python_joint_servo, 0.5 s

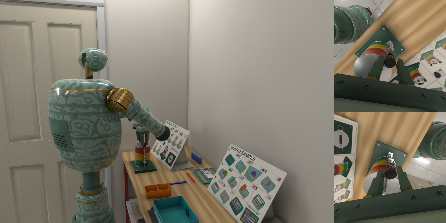R joints 47 19 -61 103 102 -137 30, 386 -70 1045, -1 0 -100, -100 2 1, 31. L joints 53 8 -58 80 94 -130 10, 466 40 1045, 0 0 -100, 100 -2 0, 32. Torso joints 508. Base. Camera -785 -1116 1539, 80 58 -17, 59 -81 0
right.servo_j([0.822, 0.334, -1.067, 1.803, 1.782, -2.384, 0.521])
right.gripper.move(0.031)
left.servo_j([0.926, 0.141, -1.004, 1.389, 1.632, -2.264, 0.182])
left.gripper.move(0.032)
torso.move(0.508)
base.move(0.000, 0.000, 0.000)

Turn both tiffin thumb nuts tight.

right.servo_j([0.848, 0.346, -1.099, 1.804, 1.780, -2.349, 0.827])
right.gripper.move(0.016)
left.servo_j([0.916, 0.131, -0.989, 1.383, 1.625, -2.284, -0.120])
left.gripper.move(0.016)
